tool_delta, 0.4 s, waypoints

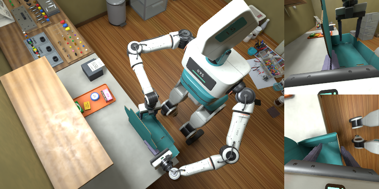R 94 1274 498, -1 100 0, 97 1 26, 80. L 84 1263 324, -57 31 76, 80 1 60, 3. Base. Camera 2120, 4 89 46, 100 -4 0

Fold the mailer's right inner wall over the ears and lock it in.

R505498507500500500499 L498501502499500500497 B500500500
